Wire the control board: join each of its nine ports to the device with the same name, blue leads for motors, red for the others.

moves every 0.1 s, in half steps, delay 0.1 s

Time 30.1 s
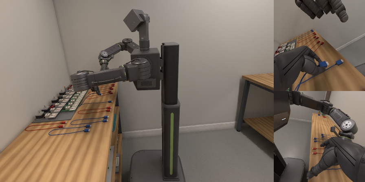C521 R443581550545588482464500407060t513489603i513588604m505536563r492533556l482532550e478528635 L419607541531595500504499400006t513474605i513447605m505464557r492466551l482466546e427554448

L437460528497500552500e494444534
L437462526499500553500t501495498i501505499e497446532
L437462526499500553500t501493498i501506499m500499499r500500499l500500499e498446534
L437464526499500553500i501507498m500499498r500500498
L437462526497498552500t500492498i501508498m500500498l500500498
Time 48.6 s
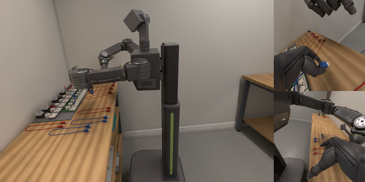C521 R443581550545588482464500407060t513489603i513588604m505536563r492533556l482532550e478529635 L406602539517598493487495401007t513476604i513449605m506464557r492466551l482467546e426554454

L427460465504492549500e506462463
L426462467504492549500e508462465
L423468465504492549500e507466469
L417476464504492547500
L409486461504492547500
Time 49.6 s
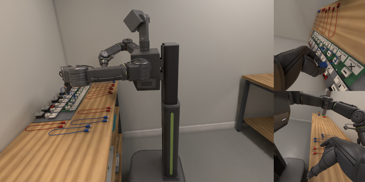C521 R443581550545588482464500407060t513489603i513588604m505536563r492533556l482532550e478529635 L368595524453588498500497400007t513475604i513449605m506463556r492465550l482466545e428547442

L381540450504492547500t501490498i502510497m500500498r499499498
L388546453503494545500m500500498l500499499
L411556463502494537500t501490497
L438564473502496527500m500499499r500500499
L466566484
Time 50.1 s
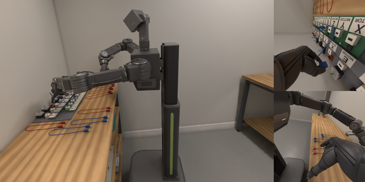C521 R443581550545588482464500407060t513489603i513588604m505536563r492533556l482532550e478529635 L343605515429570497506501400006t513475604i514449606m506463553r491464548l482465543e428557444

L487562492
L499546496
L502528498t501494499i500507498
Lt501497499i500504499m500501501r500500501
Lm500501502r500501502l501501501
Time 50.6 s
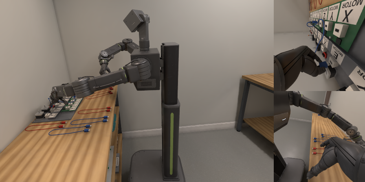C521 R443581550545588482464500407060t513489603i513588604m505536563r492533556l482532550e478529635 L341613514427568497506502400007t513475604i513449605m506462553r491464547l482465543e429563446

Lm499501503l501501502
Lr500501502
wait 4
L506498501
hold
hold
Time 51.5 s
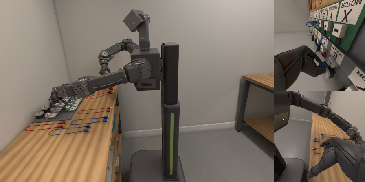C521 R443581550545588482464500407060t513489603i513588604m505536563r492533556l482532550e478529635 L341614514427568497506502400007t514476604i513449606m505463556r491465550l482466545e429563447

L504496499
hold
hold
L504504499503498505500
L504510501505498509500
L506512501e502506500
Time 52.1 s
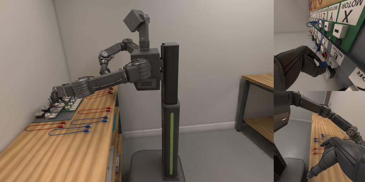C521 R443581550545588482464500407060t513489603i513588604m505536563r492533556l482532550e478529635 L341614514426567497506502400007t514476604i513449606m505463556r491465550l482466545e429564446

L504510501501500504500e501502504
L504506499500510502500e499502506
L505502497500518500500
L504502499500508500500
L504502501500492500500t500495499i500505498e494484509
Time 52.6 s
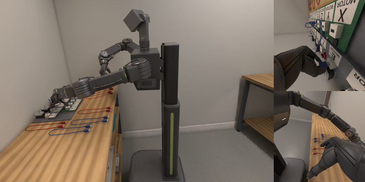C521 R443581550545588482464500407060t513489603i513588604m505536563r492533556l482532550e478529635 L342615515424565500503503400007t514476604i513449606m505463556r491465550l482466545e429564446

L503502505500478500500t501493499i501506498e496494510
L503502505500472500500t501495499i501505498r500500499
L504500503502482500500i501504499
L502500498502498502500t502494499i501505499
L501498496502508502500t503493498i501506498m500500499
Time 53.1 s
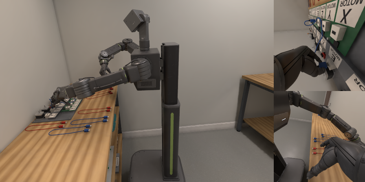C521 R443581550545588482464500407060t513489603i513588604m505536563r492533556l482532550e478529635 L342616515425566493512503401007t512476604i513449605m505463556r492465550l482466545e429565447

Lt503492498i501508498r500499499l500500499
L503500496500504500500t503491498i501509498m500499498
Lt502492498i501508498r500499498l500499498
Lt502491498m500499498
Lt502490497i501510496
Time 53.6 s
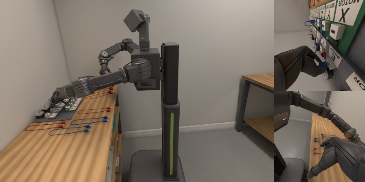C521 R443581550545588482464500407060t513489603i513588604m505536563r492533556l482532550e478529635 L342616515424565496509504400007t513475604i513449606m505462554r492464548l482466544e428563447

L504502499500504498500
L505500497504512499500i501509497
L503498496506516501500
L503498494508520501500
L503498496506510503500e505524495
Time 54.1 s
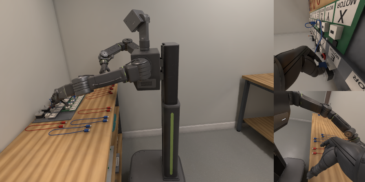C521 R443581550545588482464500407060t513489603i513588604m505536563r492533556l482532550e478529635 L342616515424565501503505400007t512475604i513449605m505462553r492464547l482465543e428563446

L506500503504500501500
L509502510502488500500e478410545
L507502507502480500500t503492498i501508497
L502498498500472500500t505493499i501506498e482372594
L496496489t508491498i501507498e492428561
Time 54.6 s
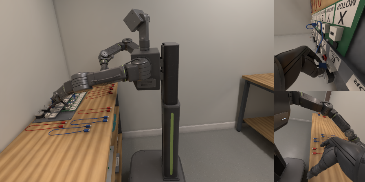C521 R443581550545588483464500407060t513489603i513588604m505536563r492533556l482532550e478528635 L343616516424565502504508400007t509475604i513450605m505462553r492464547l482465543e427554451

L496498489498492500500t509490498e499496504
L498498488498504500500t507488497i501508498
L502500490500508500500t504489497
hold
Lt502491498
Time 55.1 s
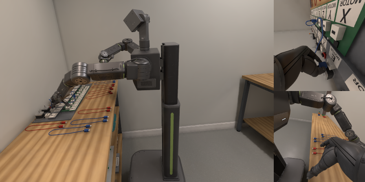C521 R443581550545588482464500407060t513489603i513588604m505536563r492533556l482532550e478529635 L342616514424565497510507401007t515475604i513449605m505462553r492464547l482465543e426548454

hold
hold
hold
L502502500496504497500t501488496i502513495
L502502500492506497500t502477491i504523489m500501501l500500501
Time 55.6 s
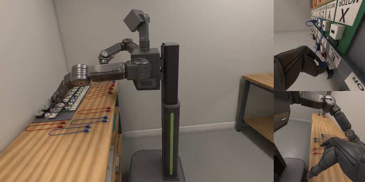C521 R443581550545588482464500407060t513489603i513588604m505536563r492533556l482532550e478529635 L342616514424565498509507401007t515475604i513449606m505462553r492464547l482465543e426549453

L502504500494504497500t504468484i507531482
L502504498500500498500
L502506498504496499500t504468484i506531482m500499499l500500499
L502508498508494499500
L502508498508492499500
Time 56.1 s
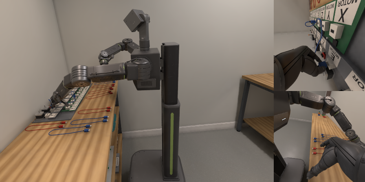C521 R443581550545588482464500407060t513489603i513588604m505536563r492533556l482532550e478529635 L341616514425566498508505400005t515473604i513450605m505463554r492464547l481465543e426550453

L502510498
L502510498504496499500
hold
L502508498
hold
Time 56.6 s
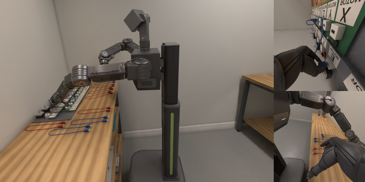C521 R443581550545588482464500407060t513489603i513588604m505536563r492533556l482532550e478529635 L341616514425566498511509401005t513473604i513450605m505462553r492464547l481465543e426550453

hold
L504508501494502501500
L504508503489502502500
L504510503489502502500
L504512501494500501500
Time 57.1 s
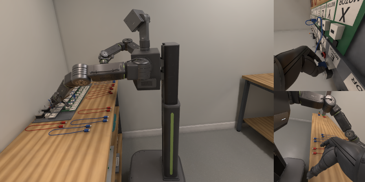C521 R443581550545588482464500407060t513489603i513588604m505536563r492533556l482532550e478529635 L341616514424565496511507401005t513473604i513450605m505462553r492464547l481465543e426549455

L502512498498498500500
L502514498502496498500
L502516498
L502516498502496498500
L501516496502498498500
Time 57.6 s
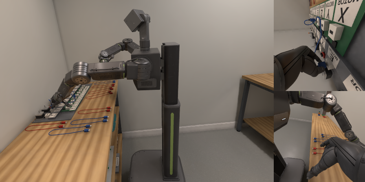C521 R443581550545588482464500407060t513489603i513588604m505536563r492533556l482532550e478529635 L342617515424564495512506401005t511473604i513449605m505462553r492464547l481465543e426547457

L501516496502498498500
L501518496t510469484
L501518496
hold
hold
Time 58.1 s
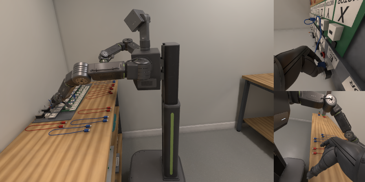C521 R443581550545588482464500407060t513489603i513588604m505536563r492533556l482532550e478529635 L341618515424564495513508401004t510473603i513449605m505462553r492464547l481465543e426548457

L503516496t507469485i507532482
hold
hold
hold
L503514496505496509500e500512500
L505516495507494519500e501518496
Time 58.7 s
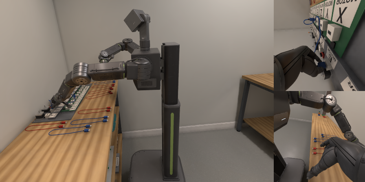C521 R443581550545588482464500407060t513489603i513588604m505536563r492533556l482532550e478529635 L342618515424564495513508401004t509472603i513449605m505462553r492464547l481465543e426548457

L505518495507494519500e500520498
Le501522494
hold
hold
L501508496
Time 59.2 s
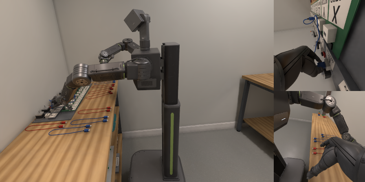C521 R443581550545588482464500407060t513489603i513588604m505536563r492533556l482532550e478529635 L342619515418557495515513402004t507472603i513449605m505462553r492464547l481465543e426550457

L501502496e501504496
L501498496e502504490
L501496496e501500494
L503494496e500496498
L503492496e498496502
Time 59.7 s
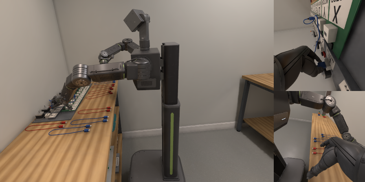C521 R443581550545588482464500407060t513489603i513588604m505536563r492533556l482532550e478529635 L342619515418557494515513402004t509472603i513449605m505462553r492464547l481465543e426550456

L502492498e500498500
hold
hold
hold
Lt505475490i505525488
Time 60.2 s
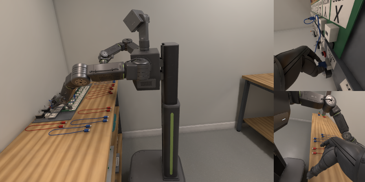C521 R443581550545588482464500407060t513489603i513588604m505536563r492533556l482532550e478529635 L342618514418558494515512402005t511473604i513449605m505462553r492464547l481465543e426549455

Lt501491497i501509497
Lt499500500i500499500
Lt499501500i500498500
Lt500501500i500498500
Lt500501500i500498500
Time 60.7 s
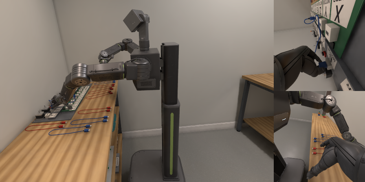C521 R443581550545588482464500407060t513489603i513588604m505536563r492533556l482532550e478529635 L342618514418557494515512402008t511476604i513447605m505462553r492464547l481465543e426548455

Lt500505500i500495500m500500501r500501501l500500501
Lt501506500i500494500m500499503r500501504
Lt501504500m500501505r500501503l501502504
Lm500500505r500502503l501503504
Lt501500500m500500504r500502503l501501504
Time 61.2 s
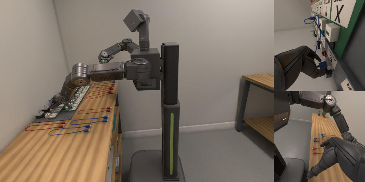C521 R443581550545588482464500407060t513489603i513588604m505536563r492533556l482532550e478529635 L342618514418557494515512402017t512481604i513440605m505462557r492465551l482466545e426548455

L504498499m500500502l500500503
L508494499m500500502r500500502
L526480500
L549466498500502500500r500500501l500500501e506452475
L572452492500508500500m500500501r500500501e510442453
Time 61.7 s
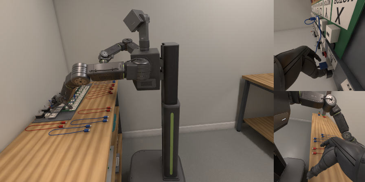C521 R443581550545588482464500407060t513489603i513588604m505536563r492533556l482532550e478529635 L344616515418557495515513402017t513481604i513440605m505462560r492467554l482467549e426545454

L590444485500516500500
L604438473500528500500m500501501r500499501
L615436465500538500500
L623434456501544496500
L628434450503544492500m500500501
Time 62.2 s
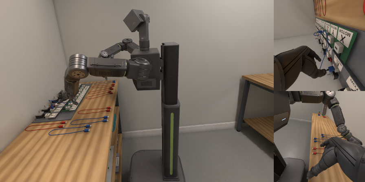C521 R443581550545588482464500407060t513489603i513588604m505536563r492533556l482532550e478529635 L362605511418557506500512401017t513481604i513440605m505463562r492466555l482467550e432533436

L625442444503536480500
L616452438505526470500m500500501
L597468439505514460500
L579480440503502456500
L566490444504494454500
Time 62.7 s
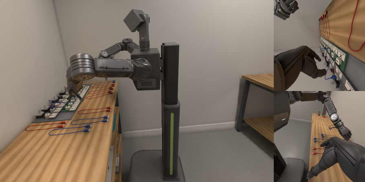C521 R443581550545588482464500407060t513489603i513588604m505536563r492533556l482532550e478529635 L383596502429567523483516403017t513481604i513440605m505463562r492466555l482467550e444532415

L560496447502490452500
L557496449504490452500
L556498446502490452500e546512457
L556498446502490452500e546520457
L554498446502488452500e545526459
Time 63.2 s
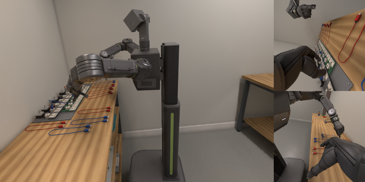C521 R443581550545588482464500407060t513489603i513588604m505536563r492533556l482532550e478529635 L396596491452585522494522403017t513481604i513440605m505463563r492466555l482467550e454531405

L554500446502488452500e545530461
L554500446502488452500e544530465
L554500446502490452500e544530467
L553498448502490452500e544532469
L553498448502490452500e543534471
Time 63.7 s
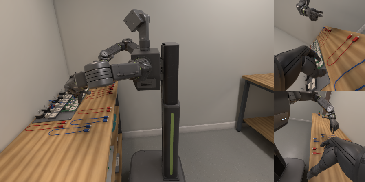C521 R443581550545588482464500407060t513489603i513588604m505536563r492533556l482532550e478529635 L409596479483596521511523403017t513481604i513440605m505463563r492466555l482467550e466537396

L553500448502488452500e543536473
L554500446502488452500e542532477
L554502446502488452500e542530479
L554502446502490452500
L553502448502490452500
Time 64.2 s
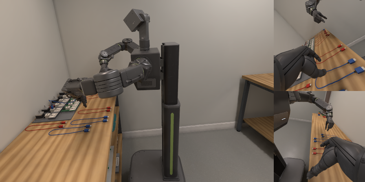C521 R443581550545588482464500407060t513489603i513588604m505536563r492533556l482532550e478529635 L419596470511597522524519405017t513481604i513440605m505463563r492466555l482467550e473543392

L555502448502490454500
L555502448502490454500
L555502448502488454500
L553502448504488454500
L551504450503490456500
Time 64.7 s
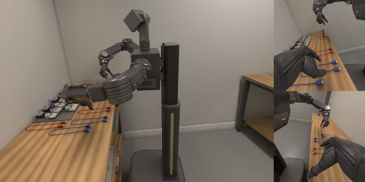C521 R443581550545588482464500407060t513489603i513588604m505536563r492533556l482532550e478529635 L431597458542587526537510408017t513481604i513440605m505463563r492466555l482467550e483548388

L546504455503492458500
L539502462502494466500
L533502471501494472500
L521500481499496482500
hold
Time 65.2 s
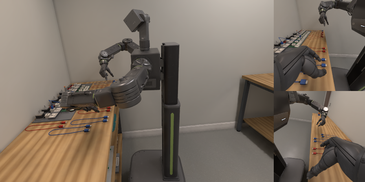C521 R443581550545588482464500407060t513489603i513588604m505536563r492533556l482532550e478529635 L439597451559575531544502410017t513481604i513440605m505463563r492466555l482467550e488550387

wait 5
L502500502
hold
hold
hold
L502500500 B500499499
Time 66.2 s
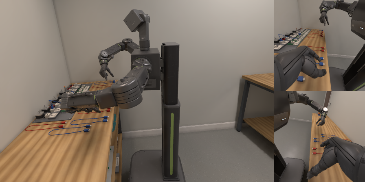C521 R443581550545588482464500407060t513489603i513588604m505536563r492533556l482532550e478529635 L441597450562572531544500410017t513481604i513440605m505463563r492466555l482467550e488550387

B500495491
B500486476
B500475459
B499465444
B499459434
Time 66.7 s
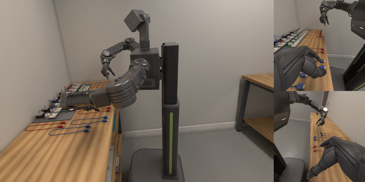C521 R446581558544588480458500409060t513489603i513588604m505536563r492533556l482532550e486529642 L437598459564572527539500408017t513481604i513440605m505463563r492466555l482467550e481550395

B499456429
B499456429
B498460435
B499466445
B500475459
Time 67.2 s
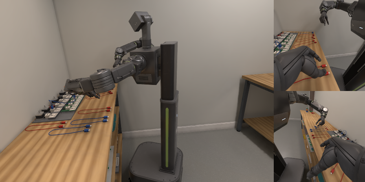C521 R462581599538588470438500422060t513489603i513588604m505536563r492533556l482532550e521529669 L430597504569572510516499401017t513481604i513440605m505463563r492466555l482467550e457550429

B500485475
hold
hold
hold
hold
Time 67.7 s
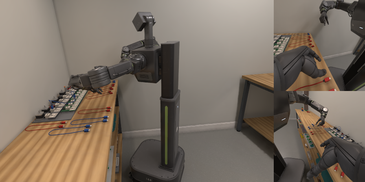C521 R470581610535588467432500427060t513489603i513588604m505536563r492533556l482532550e534529676 L430598518569572505508500400017t513481604i513440605m505463563r492466555l482467550e451550442

hold
hold
hold
hold
L501532496
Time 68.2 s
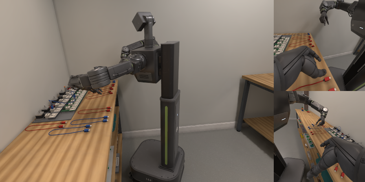C521 R470581610535588467432500427060t513489603i513588604m505536563r492533556l482532550e534529676 L430597518569572505508500400017t513481604i513440605m505463563r492466555l482467550e451550442

L501564496
L501592496
L501598496
L503590494
L503576494
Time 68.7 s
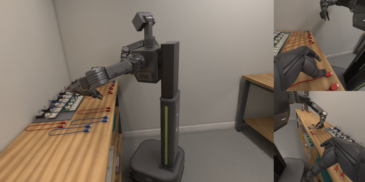C521 R470581610535588467432500427060t513489603i513588604m505536563r492533556l482532550e534529676 L430609517570571505508500400017t513481604i513440605m505463563r492466555l482467550e448551444

L503550496e488514514
hold
hold
hold
hold
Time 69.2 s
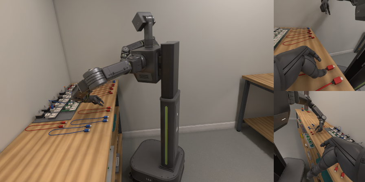C521 R470581610535588467432500427060t513489603i513588604m505536563r492533556l482532550e534529676 L430619517570572505508500400017t513481604i513440605m505463563r492466555l482467550e445553446

hold
L516510503502500500500t500498500i500503500
L528524503t501488498i501512497m500500498r500500499l501500499
L538532504t500497499i500504499m500501500r499500500l501500500
L538534504t500501500i499498500m500500501r500500501
L534530504m500500501r500500501l500500501
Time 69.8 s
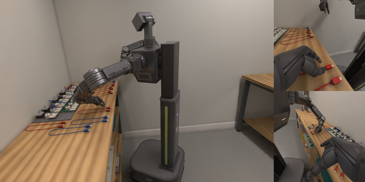C521 R470581610535588467432500427060t513489603i513588604m505536563r492533556l482532550e534529676 L433622517569572506508500400006t513474603i514448604m505463562r492466555l482467549e446553446

L530526503t500503501
L520518501
hold
L506504501
L504500501
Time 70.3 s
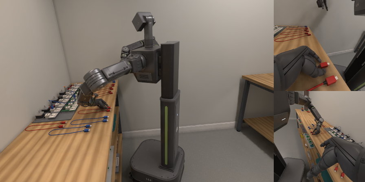C521 R470581610535588467432500427060t513489603i513588604m505536563r492533556l482532550e534529676 L438627518569572506508500400013t513479604i513443605m505463563r492466556l482467550e446554446

hold
hold
L504500499t500494500i500503500
L504500499500498502500
Li500503500
Lt499496500i500503500
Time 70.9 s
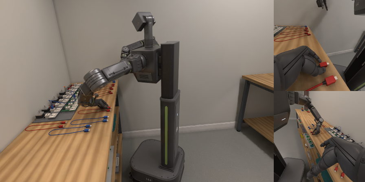C521 R470581610535588467432500427060t513489603i513588604m505536563r492533556l482532550e534529676 L439627518569572506508500400008t514475604i513445605m505463563r492466556l482467550e446554446

Lt499496500i500503500
Lt499496500i500504500
Lt499495500
L502496500t499497499i500502500
L502476500t499493497i501506498m500500498r500500498l500500499
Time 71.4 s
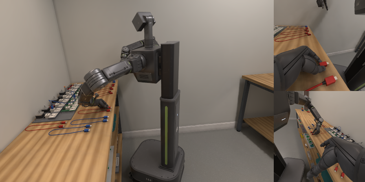C521 R470581610535588467432500427060t513489603i513588604m505536563r492533556l482532550e534529676 L439627518569572506508500400004t514472605i513448605m505463563r492466556l482467550e447554445

L504454501t500491496i502508497m500500497l500500498
L502436500t501495498i501505498r500500497l501500498
L504436499t500497499i500503499m500500497l501500498
L502452498t500496499i500504499r500500498l500500498
Lt501494499i501506499m500500497r500500498l500500498
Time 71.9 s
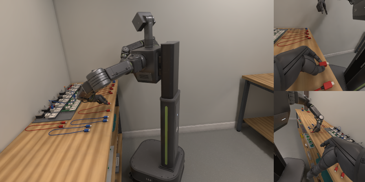C521 R470581610535588467432500427060t513489603i513588604m505536563r492533556l482532550e534529676 L439618518568573506509500400003t513471604i513448605m505463559r492466553l483467548e450553443

Lt501495499i501505499r500500498l500500498
Lt501496499i501503499r500499498l500499499
L502498500i500503499
Lr500499500
L494494513499500506500t500497499i500504499
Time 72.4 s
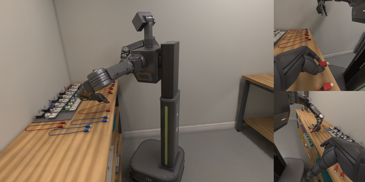C521 R470581610535588467432500427060t513489603i513588604m505536563r492533556l482532550e534529676 L439616518569572506509500400003t514471604i513447605m505463556r492465550l482466546e452553442

L478486535497500516500
L460476560497500528500
L446468578498500538500
L440464589499500544500t501495499i501505499
L438462595498500546500t501494498i501506498
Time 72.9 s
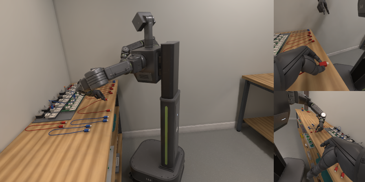C521 R470581610535588467432500427060t513489603i513588604m505536563r492533556l482532550e534529676 L431612528555583504508500400003t514471604i513448605m505463556r492465550l482466546e446551446

L438462595498500548500t501493498i501507498m500500499r500500499l500500499
L437464597498500548500t501492498i501508498m500499498r500499498
L437464597500500549500i501508497l500499498
L435464597500500549500t500490497i501509497m500499498r500499498
L435464597500498549500e443468572
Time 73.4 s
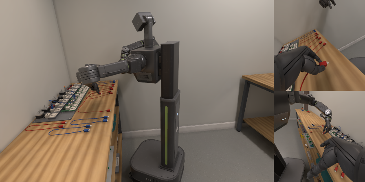C521 R470581610535588467432500427060t513489603i513588604m505536563r492533556l482532550e534529676 L418607546529596503508501400003t514471604i513449605m506462555r492464549l482465544e436549454

L435464597498498550500l500500499e447460574
L437464597498498550500t501490497m500500499r499500499e450456579
L438464595498500550500
L438464595500500551500
L436466595500500551500
